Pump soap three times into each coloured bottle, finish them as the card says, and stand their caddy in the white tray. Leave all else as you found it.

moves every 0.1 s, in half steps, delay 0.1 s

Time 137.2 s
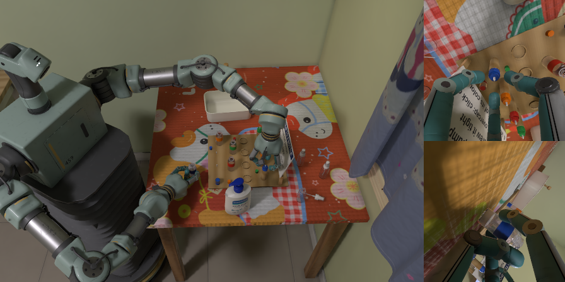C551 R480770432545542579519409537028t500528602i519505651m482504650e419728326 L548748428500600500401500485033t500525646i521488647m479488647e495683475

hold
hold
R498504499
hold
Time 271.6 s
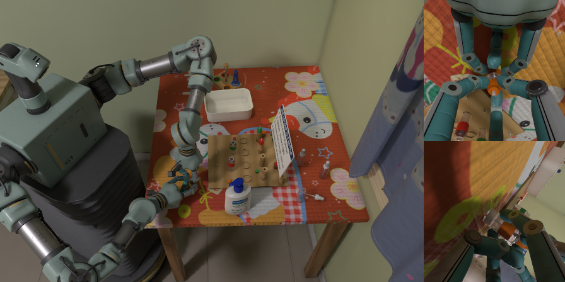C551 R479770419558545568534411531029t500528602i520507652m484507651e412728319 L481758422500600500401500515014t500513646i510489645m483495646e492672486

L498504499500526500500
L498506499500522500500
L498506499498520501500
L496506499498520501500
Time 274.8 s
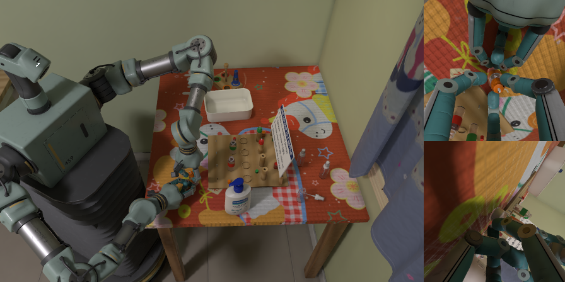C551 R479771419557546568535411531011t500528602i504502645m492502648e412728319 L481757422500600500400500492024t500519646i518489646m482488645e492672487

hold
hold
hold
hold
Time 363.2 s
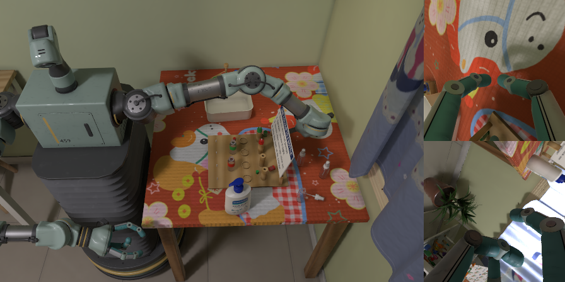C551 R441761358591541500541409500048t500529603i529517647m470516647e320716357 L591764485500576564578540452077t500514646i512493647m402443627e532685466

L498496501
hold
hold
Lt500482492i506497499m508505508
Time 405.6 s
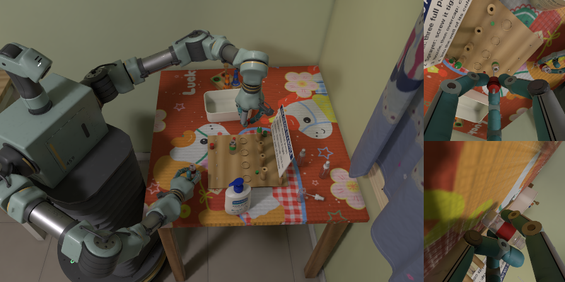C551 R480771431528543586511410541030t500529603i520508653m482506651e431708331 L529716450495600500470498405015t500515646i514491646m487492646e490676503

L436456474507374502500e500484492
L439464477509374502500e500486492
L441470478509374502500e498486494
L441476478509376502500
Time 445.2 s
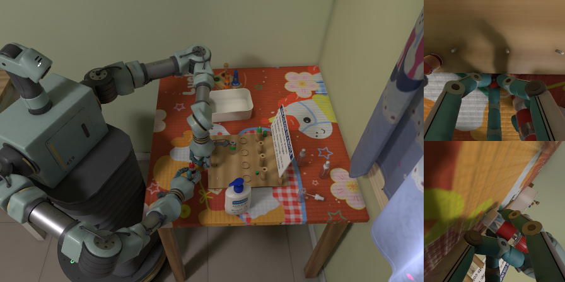C551 R480771431528543586511410541029t500529603i521509653m484504651e431708331 L491772446500600500553501415011t500513647i512493647m488493647e486700515

L498496501t500495498i493504496m507504496
L498492501m506503497
L498484501
L498478499
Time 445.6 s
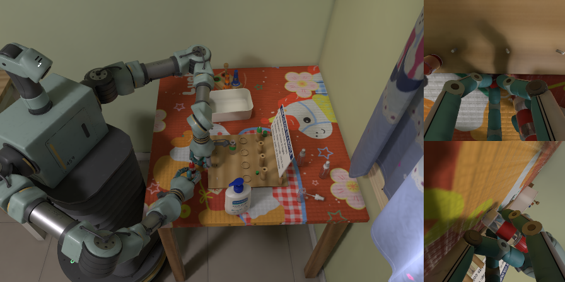C551 R480771431528543586511410541029t500529603i521509653m484504651e431708331 L491772446500600500553501415009t500512646i511494646m489494646e486700515

L498472499i494502497
L498478499
hold
hold
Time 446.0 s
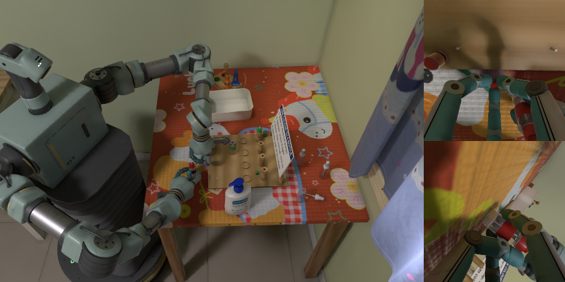C551 R480771431528543586511410541029t500529603i521509653m484504651e431708331 L491769446500600500553500415009t500512646i511494646m489494646e486698515

hold
L495484506494502500500
L493474512487506498500
L487470525467512493500
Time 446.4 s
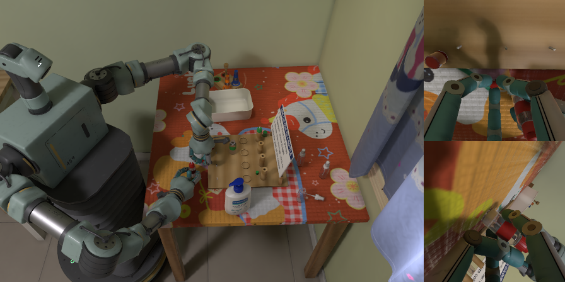C551 R480771431528543586511410541029t500529603i521509653m484504651e431708331 L491768447499600499553499415009t500512646i511494646m489494646e485698518

L479476536447520489500
L472482552430526484500
L465486565425528479500
L462490568428524478500
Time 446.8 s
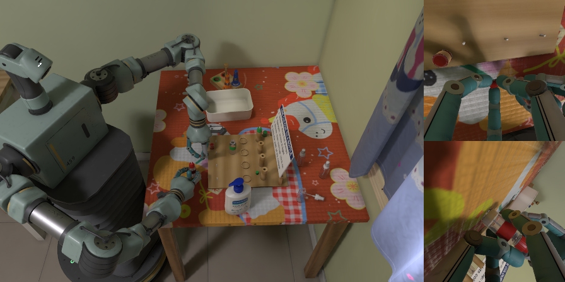C551 R480771431528543586511410541029t500529603i521509653m484504651e431708331 L488764451503596474544475414009t500512646i511494646m489494646e473699535

L462494566435520478500
L468498560441516478500e366472576
L477498549449512478500e397484552
Re504498505 L487500540456510480500e419502535
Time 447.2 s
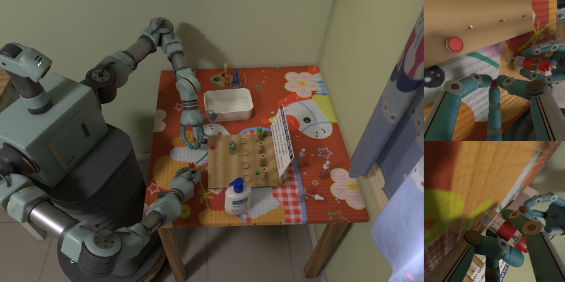C551 R480771431528543586511410541029t500529603i521509653m484504651e431708331 L481763462508576435526435428009t500512646i511494646m489494646e440693558

Re504494505 L488502531461508481500e434520524
L488508529461508481500
L488514522461508481500
L490520516463508482500
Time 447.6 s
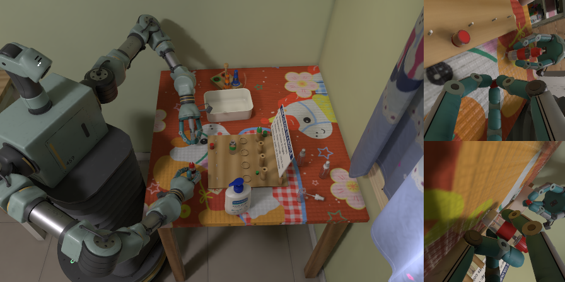C551 R480771431528543586511410541029t500529603i521509653m484504651e431708331 L480764467512560421516420442009t500512646i511494646m489494646e431696561

L492526509473506487500
L494528502
L496528499
L498526499
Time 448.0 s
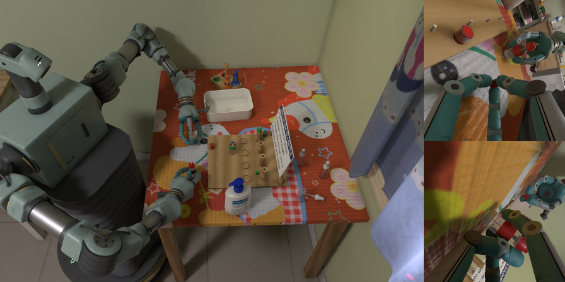C551 R480771431528543586511410541029t500529603i521509653m484504651e431708331 L479768469513544411507410457009t500512646i511494646m489494646e425707562

L498516499
hold
hold
hold
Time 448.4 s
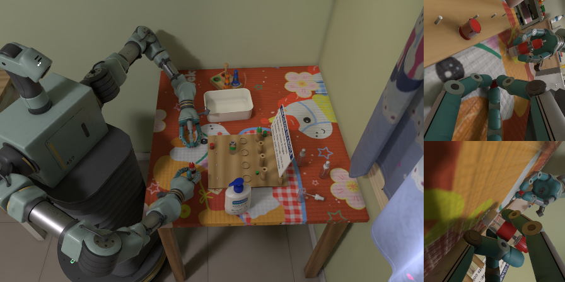C551 R480771431528543586511410541029t500529603i521509653m484504651e431708331 L479771469513544411507410457009t500512646i511494646m489494646e426708561

hold
Lt500499500i497500499m503501498
Lt500497500i502499500m498499500
hold
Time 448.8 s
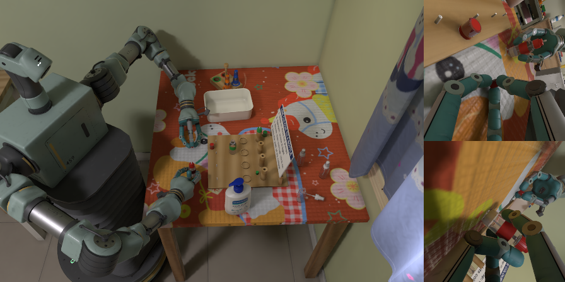C551 R480771431528543586511410541029t500529603i521509653m484504651e431708331 L478772469513544411507410457009t500512646i511494646m489494646e426708561

Lm498499500
Lt500499500i502499500
Lm498499500
Li502499500m499499500
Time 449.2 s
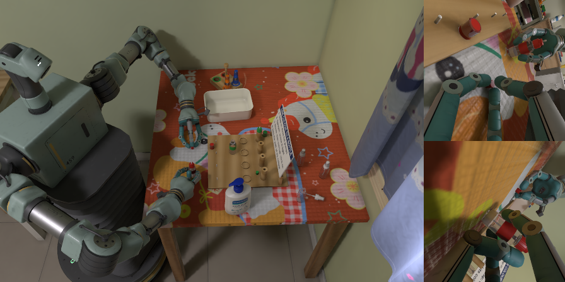C551 R480771431528543586511410541029t500529603i521509653m484504651e431708331 L478771469513544411507410457010t500509646i513493645m487493646e426708561

hold
hold
Li501498500m499499501
L498498501499500498500
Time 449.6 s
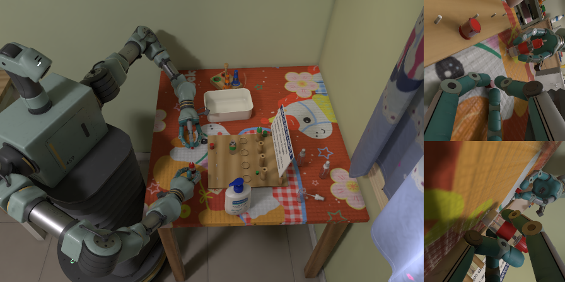C551 R480771431528543586511410541029t500529603i521509653m484504651e431708331 L478771469513544411507410457011t500509646i514493645m486492646e426708561

Li501497500m498498501
hold
Lm499498500
Li502497501
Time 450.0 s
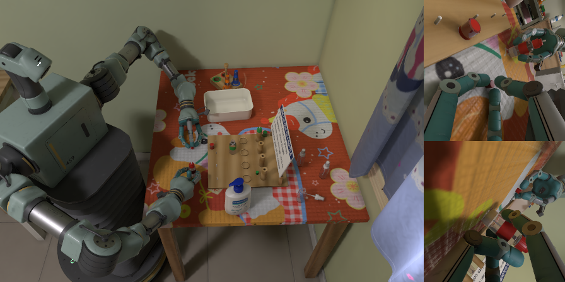C551 R480771431528543586511410541029t500529603i521509653m484504651e431708331 L478771469513544411506410457012t500509646i514492645m485492646e426709561

Li501498500m500499500
Li500500501m500500501
Lt500502500i501499500m498499500
Lt500503500i503498500m497498500
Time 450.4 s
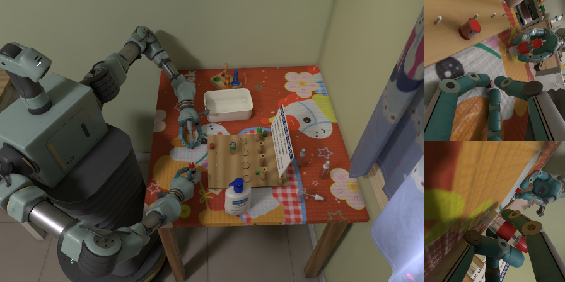C551 R480771431528543586511410541029t500529603i521509653m484504651e431708331 L478771469513544411506410457012t500509646i514492645m485492646e426709561

L498498499t500505500i504497500m496497500
hold
Li504496501m496496501
Li504496501m496496501
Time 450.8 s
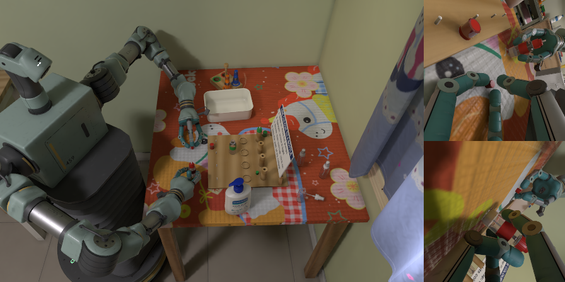C551 R480771431528543586511410541029t500529603i521509653m484504651e431708331 L478771469513544411506410457017t500514646i516492644m483492646e426709562

Li504496501m496496501
Li504496501m496496501
L496494507m496495501
L494484523i504495501
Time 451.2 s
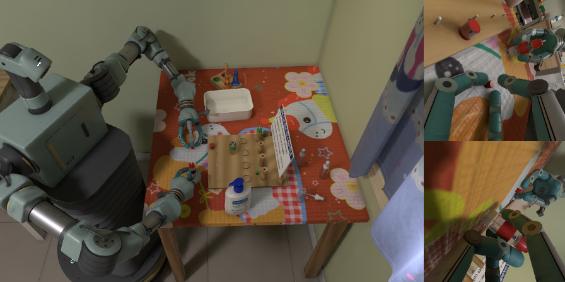C551 R480771431528543586511410541029t500529603i521509653m484504651e431708331 L478771469513544411506410457020t500514646i517491644m482491646e426708562

L493470531507500502500i503496501
L494456529520500502500t500501500i501498501m499498501
L494456514533500505500t500505500i498502501m503502500
Re504498505 L497464497544500506500t500505501i496503501m504503500e536416495
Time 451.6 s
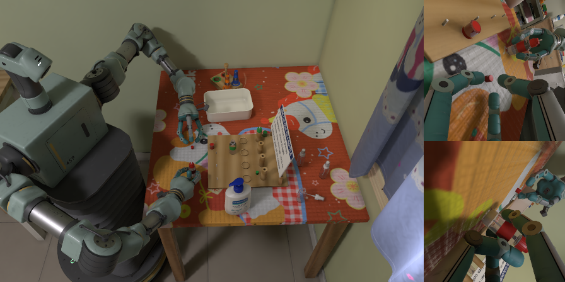C551 R480771431528543586511410541029t500529603i521509653m484504651e431708331 L478768474513547413507412453026t500514646i521487645m479487647e422704563

L498474486550500508500e552426486
L501480481552500507500e563442481
L501482481557500508500t500501500e570466477
L502484479561500509500e583496471
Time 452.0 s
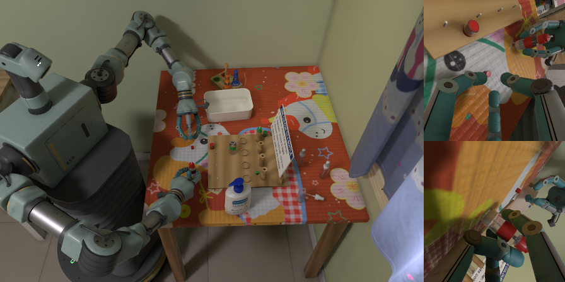C551 R480771431528543586511410541029t500529603i521509653m484504651e431707331 L477764473510570429510428431024t500519647i517490646m482490647e429691562

L506484477567498507500
L508486479571498506500
L509488481573496505500
L507492481573496507500
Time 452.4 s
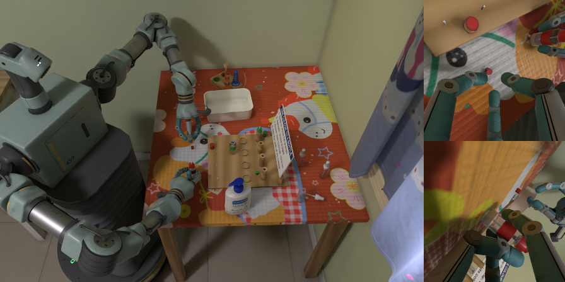C551 R480771431528543586511410541029t500529603i521509653m484504651e431707331 L478762470504593464513464408024t500520647i517490646m483490647e451694553

L503498482565498507500e639540393
L502510485545498505500e600524411
L499514490526500503500
L497512497
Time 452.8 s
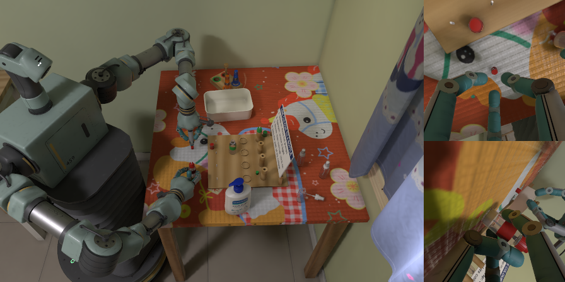C551 R480771431528543586511410541029t500529603i521509653m484504651e431707331 L479763468501600497515497401024t500520647i517490646m483490647e469699538

hold
hold
hold
L498498499
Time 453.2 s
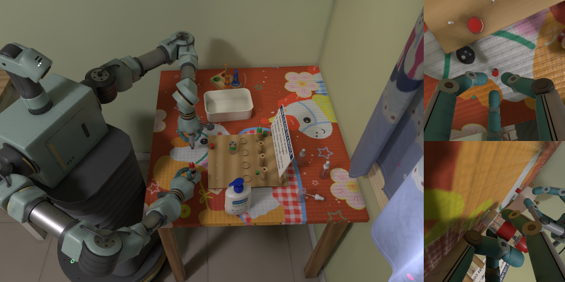C551 R480771431528543586511410541029t500529603i521509653m484504651e431707331 L479764468501600500515499401024t500520647i517490646m483490647e470700537

L498500499
L499516496
L499532496502498501500
L499542496
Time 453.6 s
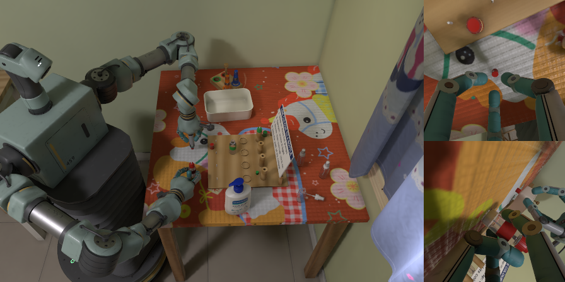C551 R480771431528543586511410541029t500529603i521509653m484504651e431707331 L479765468500600500514499401024t500520647i517490646m483490647e470700537

L499538496
L499526498
L498512499
hold
